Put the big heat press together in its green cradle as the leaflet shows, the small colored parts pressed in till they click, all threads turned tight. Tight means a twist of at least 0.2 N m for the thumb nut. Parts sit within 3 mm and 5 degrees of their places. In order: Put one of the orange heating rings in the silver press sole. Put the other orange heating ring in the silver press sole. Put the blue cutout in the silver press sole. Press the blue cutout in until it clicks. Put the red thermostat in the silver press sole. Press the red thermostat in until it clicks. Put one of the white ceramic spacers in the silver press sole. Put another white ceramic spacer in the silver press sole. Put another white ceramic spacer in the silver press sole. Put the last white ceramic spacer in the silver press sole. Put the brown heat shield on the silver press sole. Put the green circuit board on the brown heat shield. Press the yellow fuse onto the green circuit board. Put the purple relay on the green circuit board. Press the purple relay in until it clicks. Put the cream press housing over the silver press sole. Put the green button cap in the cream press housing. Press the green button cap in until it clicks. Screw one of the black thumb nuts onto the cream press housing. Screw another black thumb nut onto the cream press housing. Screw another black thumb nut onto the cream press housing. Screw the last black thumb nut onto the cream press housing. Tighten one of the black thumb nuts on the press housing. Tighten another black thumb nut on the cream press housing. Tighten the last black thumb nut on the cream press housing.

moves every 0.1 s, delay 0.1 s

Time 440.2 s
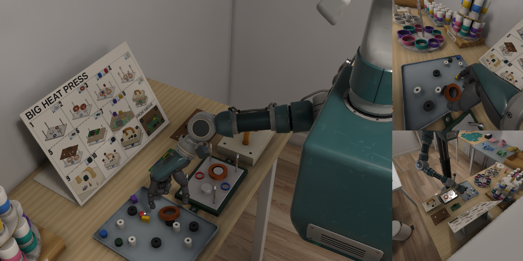C542 R480743449506593464401500484047t515505625i515589626m506544574r491540566l478539559e579681466

hold
R500503499500499500500
R500508499
R500515499500499500500
R501519499500499501500
R501517499
R500511499
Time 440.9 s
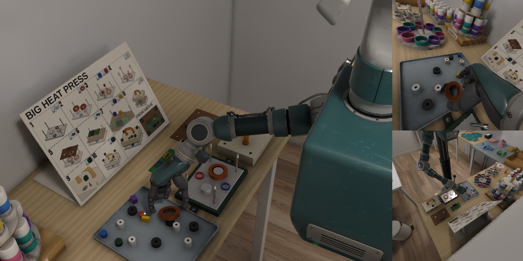C542 R480750449507593464402500482047t515505625i515589626m506544574r491540566l478539559e577683463

R500505499
hold
R501500499
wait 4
Rt500505500i500495500
R501499499t500510500i500489500
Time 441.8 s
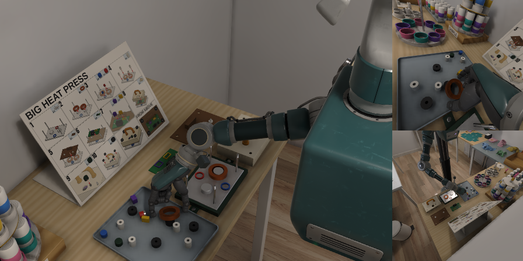C542 R480752449506593464402500482046t515505625i515589626m506544574r491540566l478539559e577683463

Rt500511500i500489500
Rt500502500i500498500
R501500499t501507499i501493499m500500498r500500499l501501499
Rt501515498i502485498m500500497r500500497l501501497
Rt501519497i502481497m500500497
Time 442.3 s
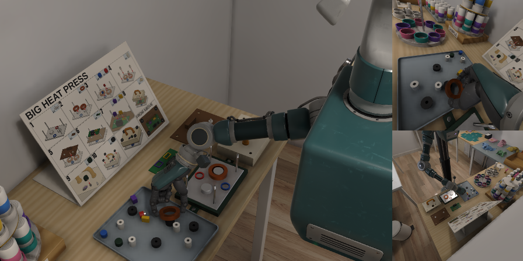C542 R480752449506593464402500482033t515514624i515579625m506544573r491540565l479539559e577683463

Rm500500497r500500497l500500497
Rt501521496i501479496m500500497r499500497l500500498
Rm500500497l500500498
Rm500500497r500500497l501501498
R500498499
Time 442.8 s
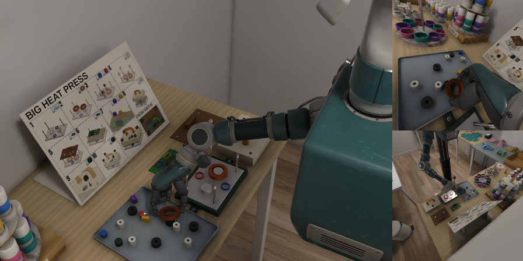C542 R480752449506593464402500482031t515515624i515579625m506544568r490540560l479540555e577683463

R500494499501502499500m500500497r500501497l500501498
R501488498502504499500
R503478499505508499500m500500497l500501498
R505469500507511499500
R508463503508514499500m500501498r500501499l500501499
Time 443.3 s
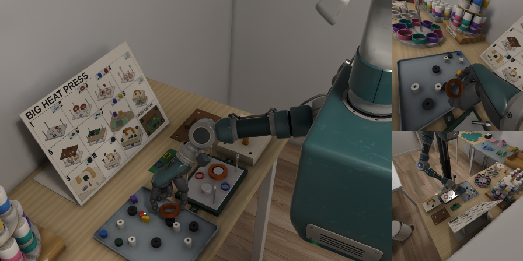C542 R480748450506594466401502488031t515515624i514578625m506544565r490541557l478541552e580682464

R511464505508516499500
R515467509509517499500
R519471512509517499500r499501499
R523475517509517498500
R526479519509517498500
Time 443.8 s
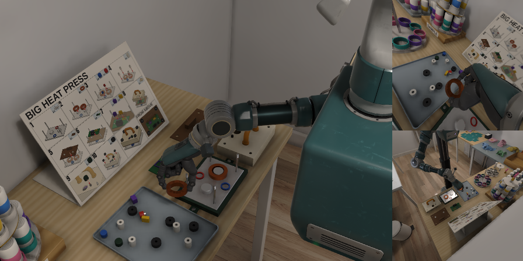C542 R486731455500598481401503515031t515515624i514578625m506545563r490542556l478542551e592677467

R527485520509517498500
R527492519509517499500
R524502518508516499500
R522513516507513498500
R517527513504508498500
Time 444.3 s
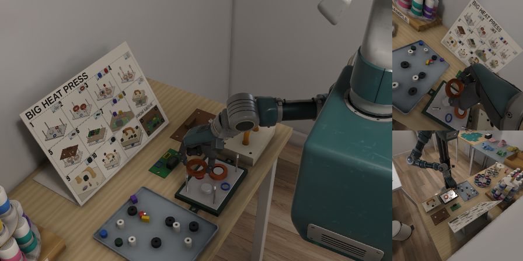C542 R500726467499600497411500546031t515515624i514578625m506545563r489542556l478542551e606675463

R512536509502503499500
R506532504
R502521500
R500509499t500520497r500501500
hold
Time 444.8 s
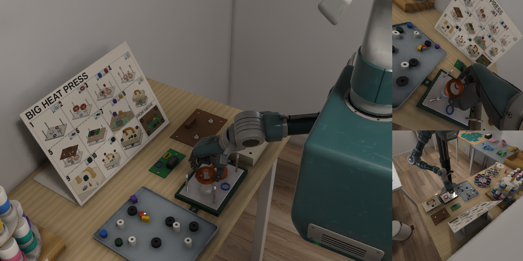C542 R505739470500600500414500550031t515515624i514578625m506545563r489542556l478542551e607677459

R500499499
hold
hold
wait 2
R500505498
R500511498
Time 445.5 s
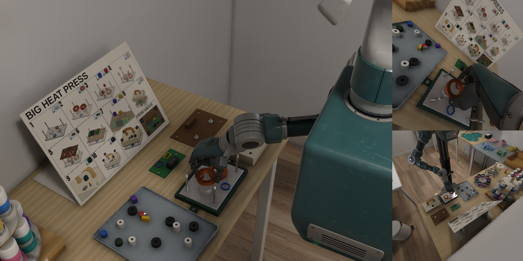C542 R505740470500600500413500550032t514515624i514578625m506545563r490543556l478542551e607678459

R500517498t501519497i503480497
R500518498
R501517498
R500513498
R500510499
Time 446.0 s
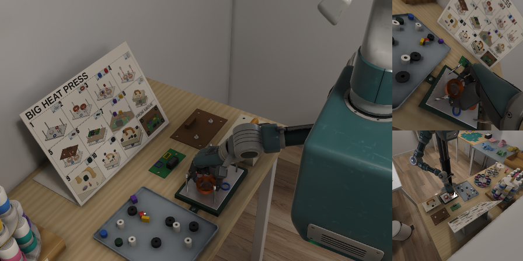C542 R505748470500600500413500550032t514515624i516578626m506545563r490543556l478542551e606681456

R500508499
hold
R501501499t502520497
hold
hold
hold
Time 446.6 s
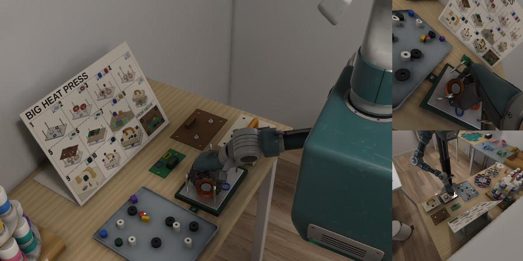C542 R505751470500600500413500550032t514515624i516578626m506545563r490543556l478542551e606682455

Rt502515498i501484498
R500499499t500505500i500495500
Rt500499500i500501500
R500498499t500499500i500501500
R500496499t500498500i500502500
R500492499t500498500i500502500
R501487498t500494500i500505500m500500502r500499501l500499501
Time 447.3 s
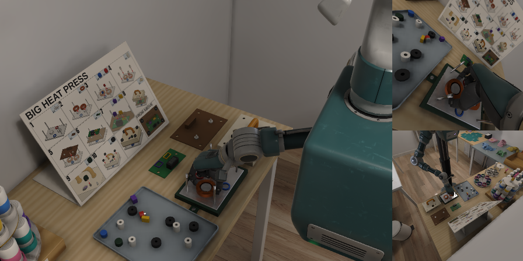C542 R505750470500600500413500550035t514513624i515581626m506545563r490543556l478542551e606682455

R501483498t501494500i500505500m500499506r500500503l500500503
R500484499r500498506l500499504
R500488499m500500506r500499503l501498506
Rm500500506r501497504
Rr500498503l500500502
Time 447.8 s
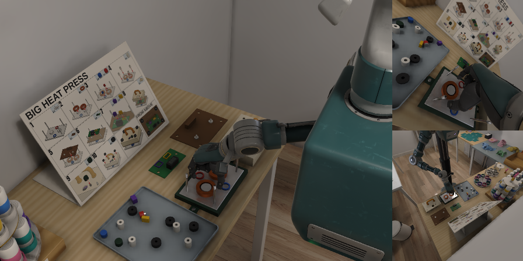C542 R505743470500600500413500550044t515506624i515586626m506544570r490541561l478540557e607679457

Rt500501500r500499503l500500502
Rm500500501r500500502
R500498499t500502500i500499500m500500501r500501502l501499502
R500493499500499500500t500507500i500493500
R500485499500497500500t500511500i500490500
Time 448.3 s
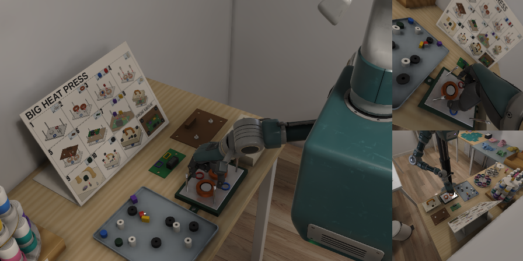C542 R505742470500600500413500550040t515509624i515584626m506544574r490540565l479539560e607679458

R500471499500493500500t500511500i500490500
R497460496500489500500t500510500i500488500
R484461489500486500500t500509500i500494500
R470471481500484500500t500507500i499494500
R458487475500484500500t500503499i500493498m500500499l500500499
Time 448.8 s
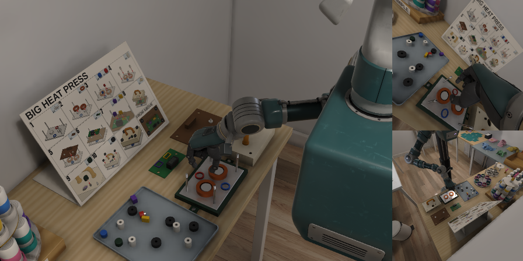C542 R499727466500600500405500532018t515524625i515570626m506544574r490540566l479539560e603672467

R452501472500485500500t500501500i500497500m499500500
R450509470500486500500t500503499i500495499m499500500
R450510471500486500500t501510498i501491498m500500498r500500498l500500498
R451510471500487500500t500501500i500499500m501500500r500500501l500500501
R451509471500487501500i500504501r500500501l500500501
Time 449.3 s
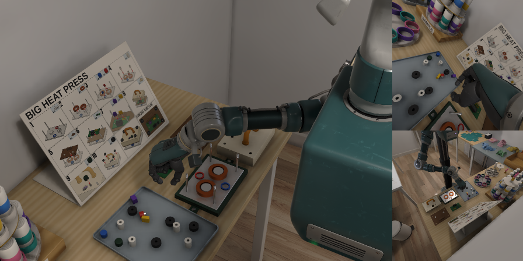C542 R473730452501600500400501507006t516531623i516561624m506543573r490540565l478539558e578682464

R451509471500487501500i499507501m500500502
R451509471500487501500
R451510471501487501500
R453511472501487501500
R458514476500488501500
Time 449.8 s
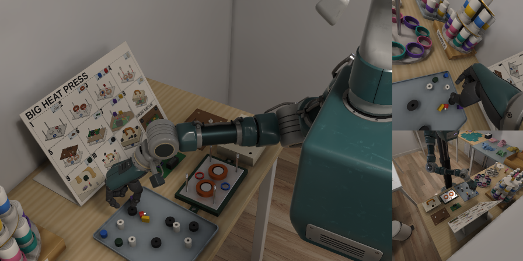C542 R451735440500600500401500486014t515527624i515567625m506544575r490540566l478539560e557685459

R466517480500490500500
R480518487500494500500
R491515493
R499509498
hold
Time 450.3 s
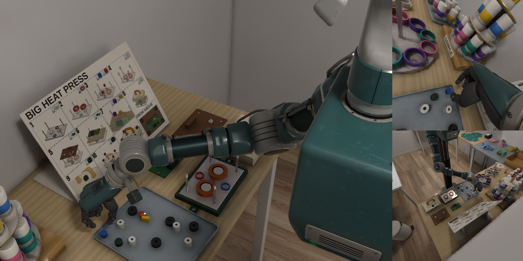C542 R438743432500600500403500474014t515527624i515567625m506544575r490540566l478539560e541684452

hold
hold
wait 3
R500503500
R500508500
R500515499
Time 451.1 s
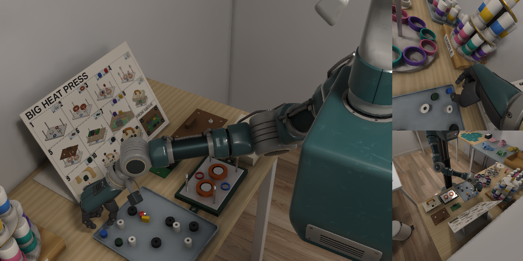C542 R438745433500600500403500474014t515527624i515567625m506544575r490540566l478539560e541684451

R501520499
R501518499
R501512499
R501506499
R501502499
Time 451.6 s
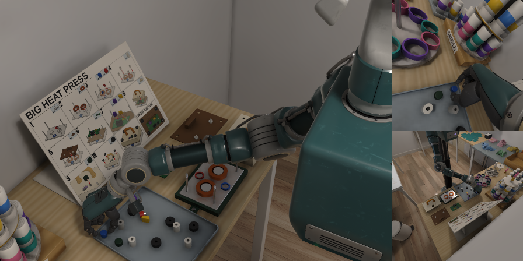C542 R438752433500600500403500474014t515527624i515567625m506544575r490540566l478539560e540685449

hold
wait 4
Rt500505500i500495500
R501500499i501490500
Rt500505500i500493500
R500500499t500504500i500495500
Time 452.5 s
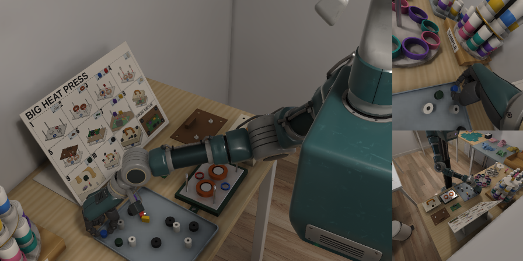C542 R438752433500600500403500474007t515531624i516561626m506543575r490540566l478539560e540685449

Rt500502499i500498499m500500499
Rt501507498i501493498m500500498r500500498l501500498
Rt501512496i502488496m500500497r500500497
Rm500500497r500500497l501500497
Rt501513496i502488496m500500497r500500497
R501498499m500500497r500500497l501500497
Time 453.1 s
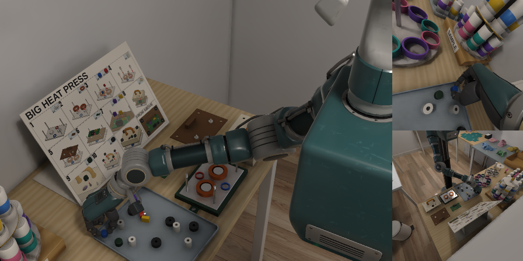C542 R438753433500600500403500474005t515532624i516559625m506544571r490540563l479539557e540685449

R502493499t501512497m500500497r500500497
R504486500m500500497r500500497l500500498
R512476504500503500500m500500497r500500497l500500498
R522469509500507500500
R535469515500511500500m500500497r500501498l500501498
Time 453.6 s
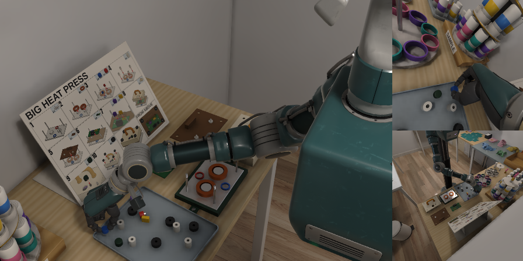C542 R440747434500600500403500476005t515532624i516559625m507544567r490540559l479539554e543685451

R543474519500513500500
R548480522500514500500
R550484524500513500500m500501498r499501499l500501499
R551488524500513500500
R551489524500513499500
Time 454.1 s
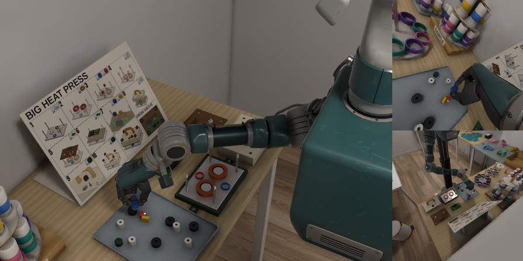C542 R464734446499600500400499499005t515532624i516560625m507545564r490541557l478541552e572685461

R551489523500514499500r500502499l500501499
R551489523500514499500
R551489523500514500500
R551489524500514500500
R552491524500514500500e549471508
